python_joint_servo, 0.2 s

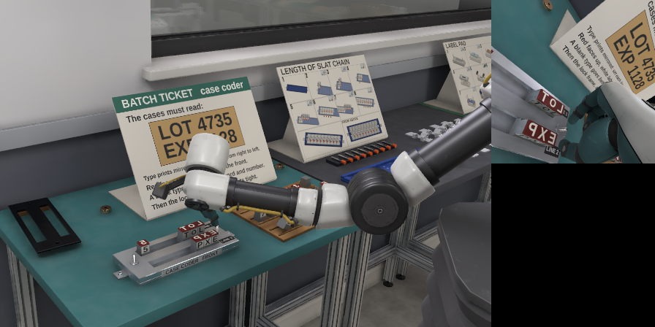R joints 40 -7 55 -47 -88 46, 569 -280 76, -29 -24 -93, 63 -77 0, 12, tips 15 27 124, 15 66 125, 7 42 71, -10 40 62, -21 39 57. Torso joints 447. Base. Camera 335 744 637, 14 -91 -38, -98 -18 5
arm.servo_j([0.692, -0.126, 0.967, -0.823, -1.532, 0.808])
arm.gripper.move(0.012)
arm.move_thumb(0.015, 0.027, 0.124)
arm.move_index(0.015, 0.066, 0.125)
arm.move_middle(0.007, 0.042, 0.071)
arm.move_ring(-0.010, 0.040, 0.062)
arm.move_little(-0.021, 0.039, 0.057)
torso.move(0.447)
base.move(0.000, 0.000, 0.000)

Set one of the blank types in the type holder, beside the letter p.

arm.servo_j([0.680, -0.023, 1.032, -0.725, -1.641, 0.944])
arm.gripper.move(0.013)
arm.move_thumb(0.015, 0.027, 0.125)
arm.move_index(0.015, 0.067, 0.125)
arm.move_middle(0.007, 0.042, 0.072)
arm.move_ring(-0.010, 0.040, 0.064)
arm.move_little(-0.021, 0.039, 0.059)
base.move(0.000, 0.000, 0.001)
